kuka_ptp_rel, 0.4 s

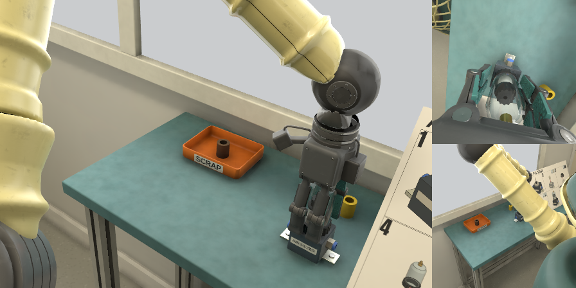R joints 135 -3 -74 131 58 -54 16, 329 -616 870, 0 0 -100, 80 -60 0, 60. Torso joints 460. Camera -217 -425 1353, 84 -4 -54, -1 -100 5

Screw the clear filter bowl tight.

PTP_REL {A1 8.11, A2 2.66, A3 4.81, A4 0.06, A5 -8.05, A6 7.32, A7 -29.84}
GRIP(20.3)
